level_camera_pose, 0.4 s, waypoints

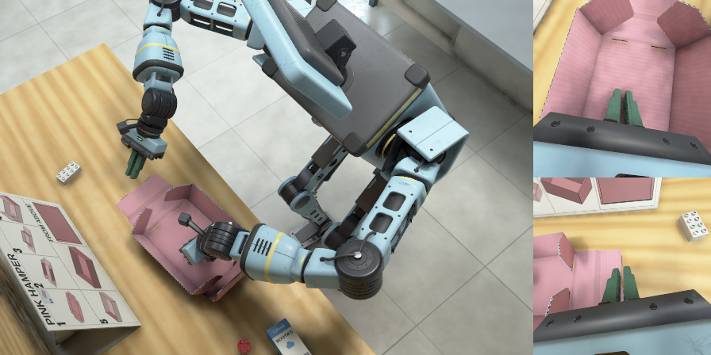R -357 1282 819, -41 74 -53, -79 0 61, 7. L -192 1323 626, -47 82 34, 70 10 71, 7. Base. Camera 2146, 0 85 53, 100 0 0
R411821455459574447421500561007 L452831407453582534570510571007 B500500500

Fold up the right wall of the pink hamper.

R407831456454574452429501570009 L452835406453581534570510571009
